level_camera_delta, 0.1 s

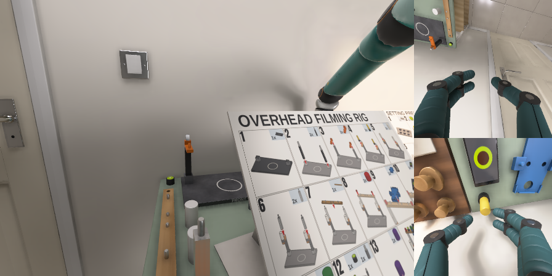R 440 169 632, -6 97 24, -100 -4 -9, 34, tips 0 -26 146, 12 25 146, -12 25 146. L -336 -265 236, -15 91 40, -93 0 -36, 28, tips 0 23 145, 12 -22 147, -12 -22 147. Base. Head -46 11. Camera 267, 0 18 98, 100 0 0

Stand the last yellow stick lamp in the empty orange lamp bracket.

R500506502501513497499i500500500m500500500 L500500500500500500499t500500500i500500500m500500500 B500500500 E501500
